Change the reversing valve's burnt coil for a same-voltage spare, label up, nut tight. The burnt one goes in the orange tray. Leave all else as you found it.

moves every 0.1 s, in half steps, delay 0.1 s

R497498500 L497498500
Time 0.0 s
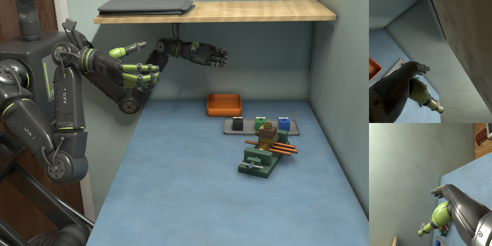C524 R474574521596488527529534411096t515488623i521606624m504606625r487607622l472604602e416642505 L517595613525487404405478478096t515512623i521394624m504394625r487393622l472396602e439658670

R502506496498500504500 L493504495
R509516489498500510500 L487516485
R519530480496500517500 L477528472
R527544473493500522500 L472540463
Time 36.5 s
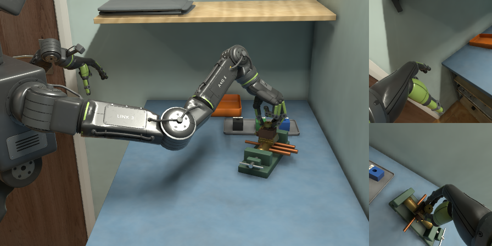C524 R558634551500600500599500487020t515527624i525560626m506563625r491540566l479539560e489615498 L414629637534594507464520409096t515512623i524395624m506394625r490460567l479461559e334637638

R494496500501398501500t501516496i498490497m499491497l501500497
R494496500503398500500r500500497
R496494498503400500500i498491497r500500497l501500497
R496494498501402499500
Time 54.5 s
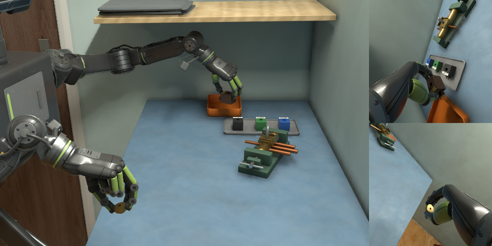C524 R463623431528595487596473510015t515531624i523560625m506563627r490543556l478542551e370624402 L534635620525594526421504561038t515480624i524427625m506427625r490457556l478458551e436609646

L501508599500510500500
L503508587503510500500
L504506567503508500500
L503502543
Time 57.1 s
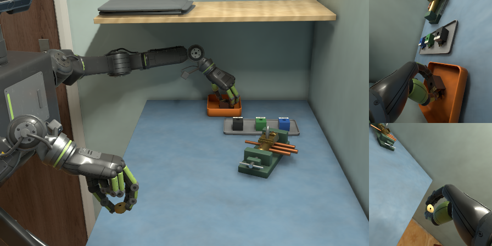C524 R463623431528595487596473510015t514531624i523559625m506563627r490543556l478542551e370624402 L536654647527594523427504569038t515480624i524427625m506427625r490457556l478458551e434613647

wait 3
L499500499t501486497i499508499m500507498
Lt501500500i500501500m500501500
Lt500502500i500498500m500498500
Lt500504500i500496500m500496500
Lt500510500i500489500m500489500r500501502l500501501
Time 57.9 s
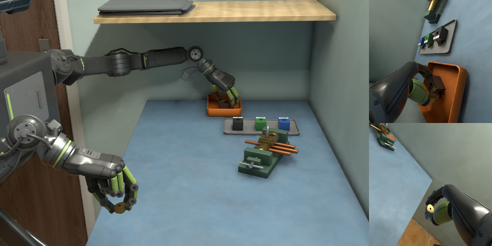C524 R463623431528595487596473510015t514531624i523559625m506563627r490543556l478542551e370624402 L536655647527593523427504569041t515482624i524426625m506426626r490457556l478458551e433613647

Rt501512497m500491496 Lt500511500i500489500m500489500r500504504l501503503
Lt500507500i500493500m500493500r500501505l501502505
Lt500502500r500501503
Lt500499500r500500506l500500502
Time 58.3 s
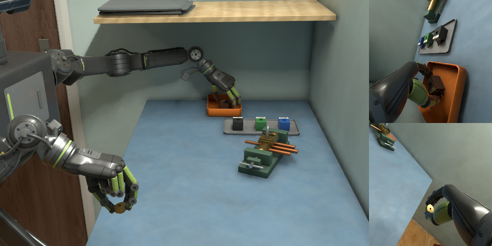C524 R463623431528595487596473510015t514530624i523559625m506563626r490543556l478542551e370624402 L536655647527593523427504569062t515492624i524415626m506415625r490460559l479461554e433613647

Li500501500l500500502
Lr500501505
Lr500500502l500500502
Ll500500502
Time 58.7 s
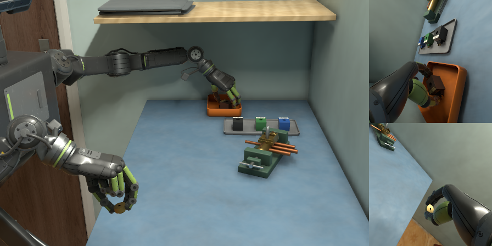C524 R463623431528595487596473510015t514530624i523559625m506563626r490543556l478542551e370624402 L536655647527593523427504569061t515491624i524416626m506415625r490460565l478461557e433613647

hold
L497486500l501500502
L497468500
L498454491500504500500
L500446479500510500500
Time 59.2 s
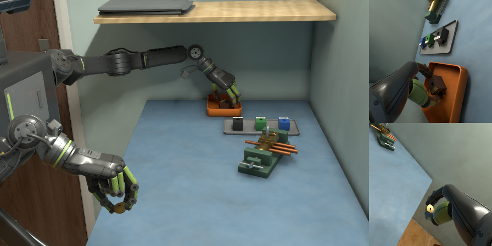C524 R463623431528595487596473510015t514530624i523559625m506563626r490543556l478542551e370624402 L536652647527593524427504569061t515491624i524416626m506415625r490460566l479461559e433612647

L501454462501520499500e510486496
L500472443503528497500e513496494
L499484436503534497500e516508488
L502492434503536497500e522512483
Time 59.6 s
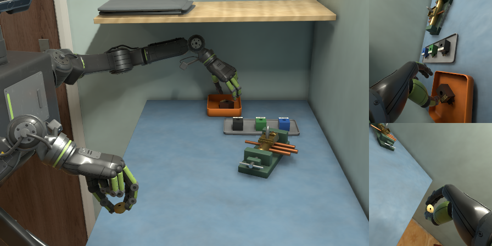C524 R463623431528595487596473510015t514530624i523559625m506563626r490543556l478542551e370624402 L537643639531593521438504578061t515491624i524416626m506415625r490460566l479461560e436610646

L503492435501536499500
L503492438501536499500
L505492439503536497500
L506494441502536496500
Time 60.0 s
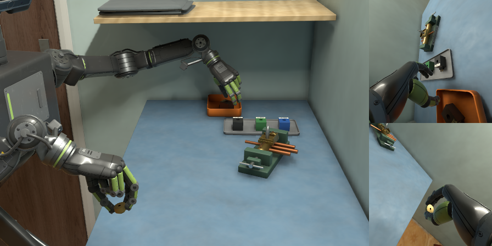C524 R463623431528595487596473510015t514530624i523559625m506563626r490543556l478542551e370624402 L538642625537592513462503592061t515491624i524416626m506415625r490460566l479461560e441613642

L506494441500536497500
L507494442500536497500
L510492448502534496500
Rt502513496i500496499 L508492455503530497500
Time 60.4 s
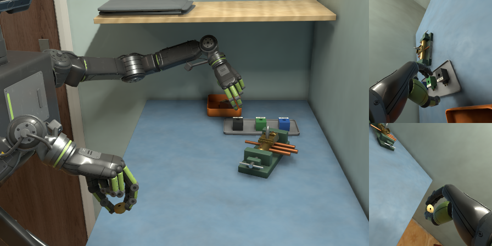C524 R463623431528595487596473510015t514530624i523559625m506563626r490543556l478542551e370624402 L540641612542591502489502599061t515491624i524416626m506415625r490460566l479461560e448614634

L506494465501526499500
L504494475499518499500
L502496485499510499500
L500496494
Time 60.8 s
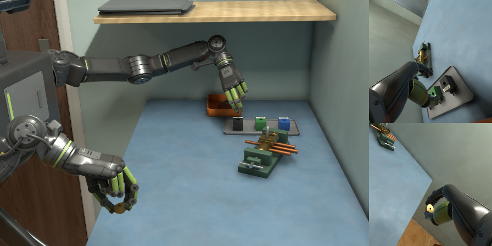C524 R463623431528595487596473510015t515530624i524559625m506563626r490543556l478542551e370624402 L542640603543590495509502600061t515491624i524416626m506415625r490460566l479461560e455613628

hold
hold
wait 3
L499500501
hold
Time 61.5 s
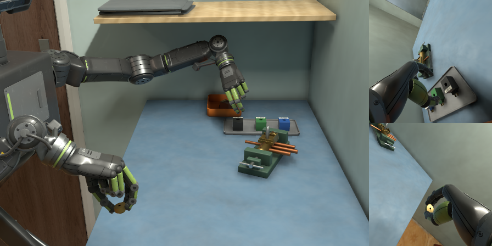C524 R463623431528595487596473510015t515531624i524559625m506563626r490543556l478542551e370624402 L542640602543590494510502599061t515491624i524416626m506415625r490460566l479461560e456613627

hold
L497498500
hold
L497500500
L494518503
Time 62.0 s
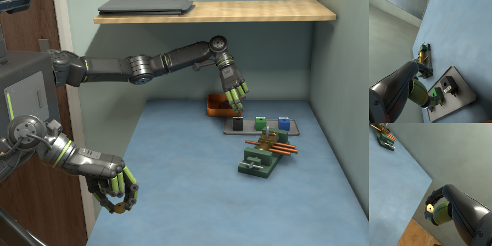C524 R463623431528595487596473510015t515531624i524559625m506563626r490543556l478542551e370624402 L542640603543590494510502599061t515491624i524416626m506415625r490460566l479461560e455613627

L491536505500502500500
L493542504
L496538501
L497530500
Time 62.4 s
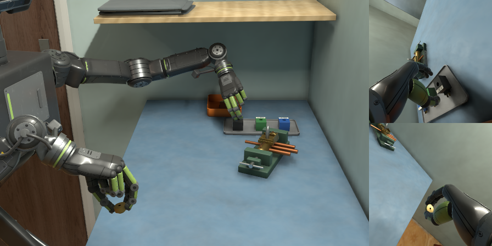C524 R463623431528595487596473510015t515531624i524559625m506563626r490543556l478542551e370624402 L541648604543590494511502599061t515491624i524416626m506415625r490460566l479461560e454616627

L497522500t500494500i500505500m501505500
L499514499
L497510500i500505500m500505500
L497504500t500496500i500505500m500505500
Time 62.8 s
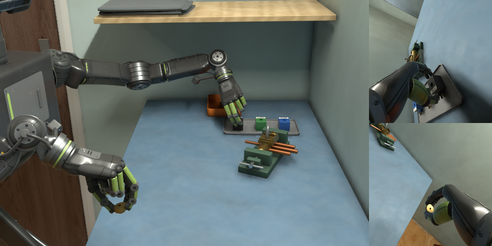C524 R463623431528595487596473510015t515531624i524559625m506563626r490543556l478542551e370624402 L541653603543590493511502599052t515487624i524420626m507419626r490460566l479461560e453618627

Lt500496500i500505500m500505500
Li500505500m500505500
Lt500496500i500505500m500505500
Lt500496500i500506500m500505500
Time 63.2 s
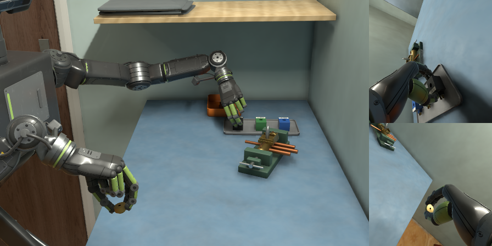C524 R463623431528595487596473510015t515531624i524559625m506563626r490543556l478542551e370624402 L541654603543590493511502599043t515483624i524425626m506424626r490460566l479461560e453619627

Lt500501500i500501500m500502500
Lt501490499i500505499m500504499r500500499l500500499
Lt502479496i499509498m500509497r500500497l500500497
Lt503470492i499514496m499513495
L497496500r500500497
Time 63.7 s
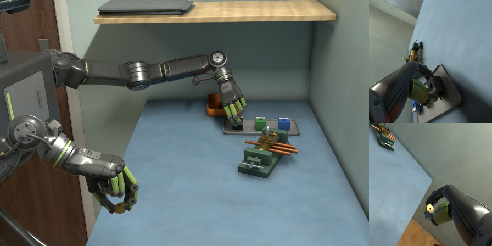C524 R463623431528595487596473510015t515531624i524559625m506563626r490543556l478542551e370624402 L541654603543590493511502599039t515481624i524427626m507427625r490460564l479461558e453619627

L497484500t502471492i498516496m499515495r500500497l501499498
Rt500512497 L497470500l501499498
L499456499r500500497l501499498
L499446499r500500497l500500498
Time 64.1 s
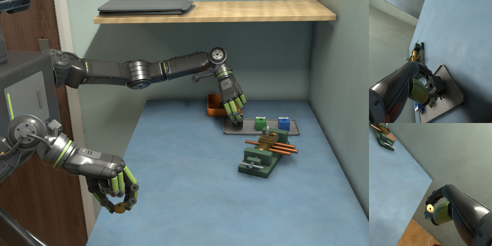C524 R463623431528595487596473510015t515530624i524559625m506563626r490543556l478542551e370624402 L541650604543590494511502599038t515481624i524428625m506428625r490460561l479460555e453618627

L499448499
L497456500r500499497l500500498
L496474498
hold
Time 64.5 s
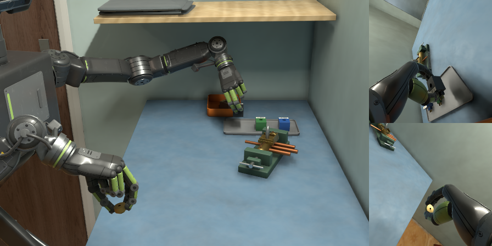C524 R463623431528595487596473510015t515530624i524559625m506563626r490543556l478542551e370624402 L541640604543590494511502599038t515481624i523428625m506428625r490459558l479460553e455614627

Lr499499499l500499499
hold
L499498499500498500500e498496504
L500496492500492500500r500499499l500499499
L502492485501486499500
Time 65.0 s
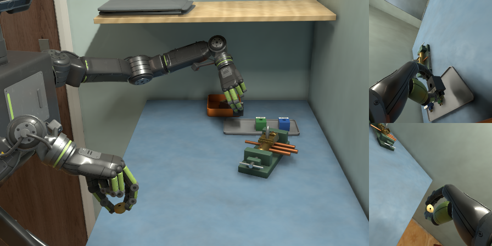C524 R463623431528595487596473510015t515530624i524559625m506563626r490543556l478542551e370624402 L541641603543590494510502599038t515481624i523428625m506428625r490458557l478459552e455613628

L504490475501478499500
L506490465500472500500
L508488458499468499500
L509486454499466499500
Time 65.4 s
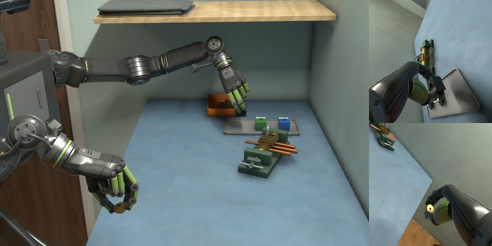C524 R463623431528595487596473510015t515530624i524559625m506563626r490543556l478542551e370624402 L543639598543590501494501600038t515481624i523428625m506428625r490458556l478458551e453615630

L510484451500464500500
L511484450500464500500
L511484450499464499500
L511482447499464499500
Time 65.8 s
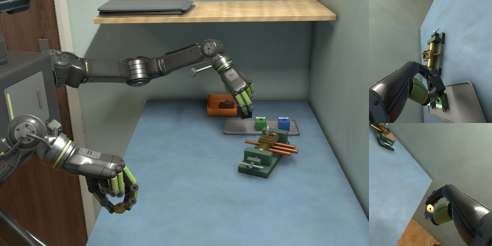C524 R463623431528595487596473510015t515530624i524559625m506563626r490543556l478542551e370624402 L545637588542590513468501595038t515481624i523428625m506428625r490458556l478458551e453616629

L514480444500464500500
L516478443500464500500
L517478439500464500500
L517476436500462500500
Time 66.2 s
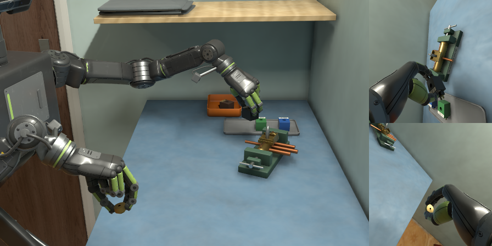C524 R463623431528595487596473510015t515530624i524559625m506563626r490543556l478542551e370624402 L549633577536590524443501582038t515481624i523428625m506428625r490458556l478458551e458616621

L522474432500462500500
L524472428501464499500
L524472428501468499500t501470492m500514496r500499500
L523474430499472499500
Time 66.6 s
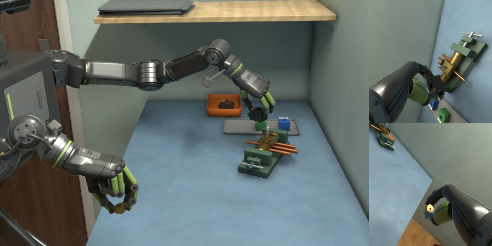C524 R463623431528595487596473510015t515530624i524559625m506563626r490543556l478542551e370624402 L553628562528590534422501563038t515481624i523428625m506428625r490458556l478458551e467612605

L519480443499478499500
L512484460501484499500
L505490482
hold
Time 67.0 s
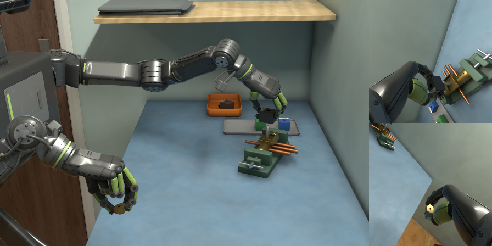C524 R463623431528595487596473510015t515530624i524559625m506563626r490543556l478542551e370624402 L558624549522590538412501548038t514481624i524428625m507427625r490457556l478458551e471607589

hold
hold
hold
hold
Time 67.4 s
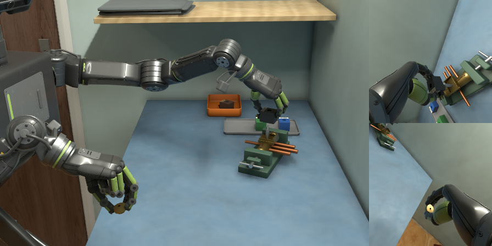C524 R463623431528595487596473510015t515530624i524559625m506563626r490543556l478542551e370624402 L558624549522590538412501548038t514481624i524428625m507427625r490457556l478458551e471606588

L499500501500498500500
L497504500501496499500
L497508500504494499500t504470491
L497508500504494499500
L497508500503496500500
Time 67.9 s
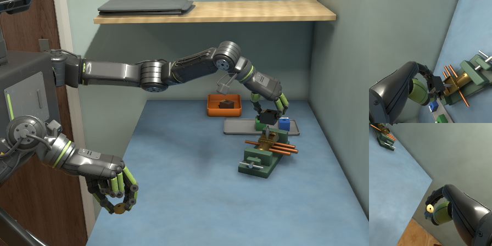C524 R463623431528595487596473510015t515530624i524559625m506563626r490543556l478542551e370624402 L558625549521589540411501545038t514481624i524428625m507427625r490457556l478458551e471607587

L497508500
L499508501500498500500
L499506501
L499508501
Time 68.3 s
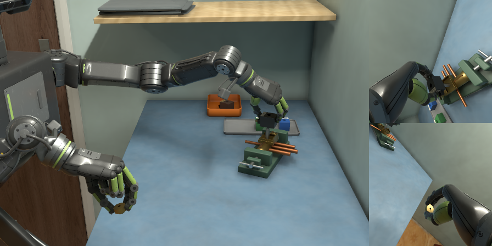C524 R463623431528595487596473510015t515530624i524559625m506563626r490543556l478542551e370624402 L558628548520588542410500543038t515480624i524428625m507427626r490457556l478458551e471608586

L499508501
L497508503
L497508503
L499508501
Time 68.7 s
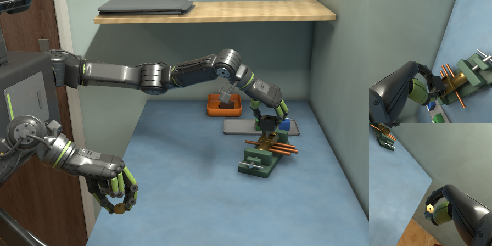C524 R463623431528595487596473510015t515530624i524559625m506563626r490543556l478542551e370624402 L558630548520588542410500543038t515480624i524428625m507427626r490457556l478458551e471609586

L499510501
L499510501
L499508501
L499508501
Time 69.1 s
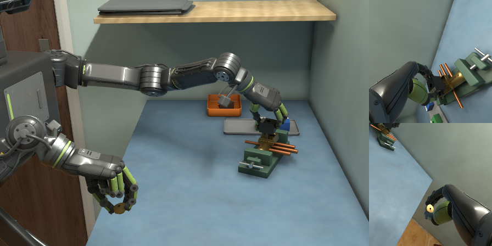C524 R463623431528595487596473510015t515530624i524559625m506563626r490543556l478542551e370624402 L558632548520588542410500543038t515481624i524428625m507427626r490457556l478458551e471611587

L499510501
Rt501513496i498495498 L499510501
L499508501
L499510501
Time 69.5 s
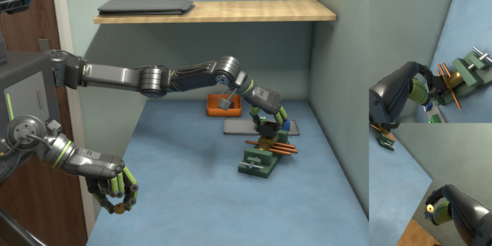C524 R463623431528595487596473510015t515530624i524559625m506563626r490543556l478542551e370624402 L558635549521588542410500543038t515481624i523428625m507428625r490457556l478458551e471612587

L499498501
L499496501
hold
hold
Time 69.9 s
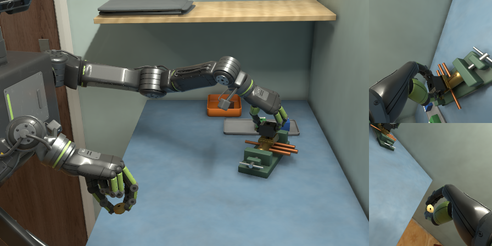C524 R463623431528595487596473510015t515530624i523559625m506562626r490543556l478542551e370624402 L558635549521588542410501543038t515481624i523428625m507428625r490457556l478458551e471612587

hold
L499492499
L499486499
L499486499
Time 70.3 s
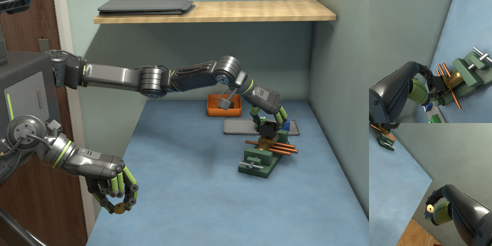C524 R463623431528595487596473510015t515530624i523559625m506562626r490543556l478542551e370624402 L558634548520588542410500543038t515481624i523428625m507428625r490457556l478458551e471612587

hold
hold
hold
L497496500499502499500
L499500501497506497500
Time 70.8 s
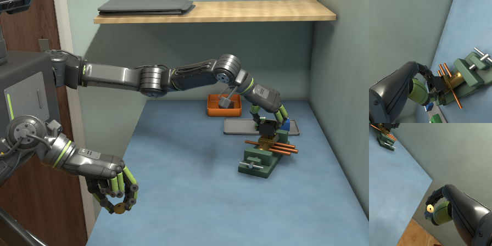C524 R463623431528595487596473510015t515530624i523559625m506562626r490543556l478542551e370624402 L558633548520588542410500543038t515481624i524428625m507428625r490457556l478458551e471611587

L499504501497508497500
L499508501i499514497
L499508501
L500510500499500499500
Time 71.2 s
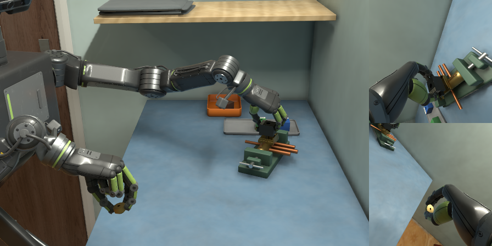C524 R462623431528595487596473510015t515530624i523559625m506562626r490543556l478542551e370624402 L558634548523589540412502547038t515481624i524428625m507428625r490457556l478458551e470613589

L500510500
Rt501513497i500496499m500491496 L499508501
L499508499
L499508499
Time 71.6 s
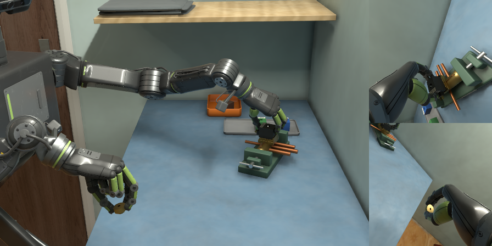C524 R463623431528595487596473510015t515530624i523559625m506562626r490543556l478542551e370624402 L558637549524589540412503547038t514481624i524428625m507428625r490457556l478458551e470614589

L499508499
L499508501
L497508500
L499496501
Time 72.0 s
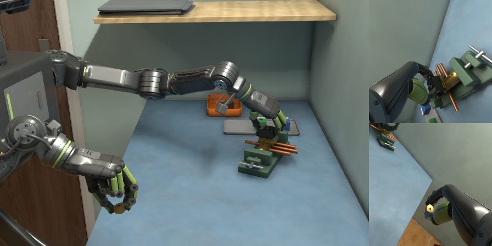C524 R462623431528595487596473510015t515530625i524559625m507562626r490543556l478542551e370624402 L558638549524589540412503547038t514481624i524429625m507428625r490457556l478458551e470615590

Lt505470491
L500498500
hold
hold
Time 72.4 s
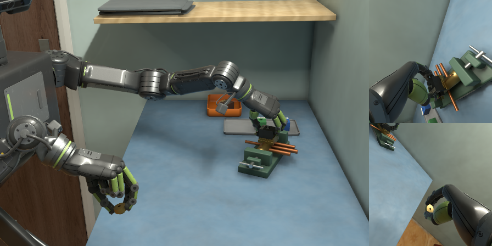C524 R463623431528595487596473510015t515530625i524559625m507562626r490543556l478542551e370624402 L558638549524589540412503546038t515481624i524429625m507428626r490457556l478458551e470615589

L499498501
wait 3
Lt503481496i499508498m499508497
Lt500497500i500501500m500502500
Lt500502500i500498500m500498500
Lt500504500i500496500m500496500
Lt500506500i500492500m500492500r500501501l500501501
Lt501510500i500488500m500488500r500500503l500500503
